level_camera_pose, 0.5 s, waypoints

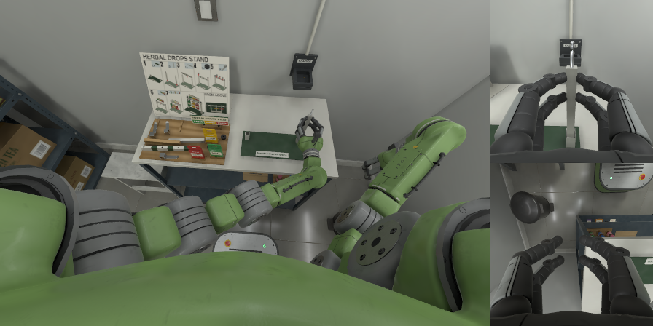R 488 632 268, 0 100 0, -100 0 7, 24, tips 18 -20 147, 18 20 147, -18 20 147, -18 -20 147. L 268 613 499, 8 0 100, 100 1 -8, 9, tips 18 13 145, 18 -13 146, -18 -12 146, -18 13 146. Base. Head 4 63. Camera 786, 0 90 45, 100 0 0
R622658317500600500400500507024t500500500i500500500m500500500r500500500 L567653375508500600600501492009t500500500i500500500m500500500r500500500 B500500500 E500500

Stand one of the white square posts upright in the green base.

R622658317500600500400500507025i500501500m500501500r500499500 L567656375508500600600501492000t500474485i500539474m500539474r500460472
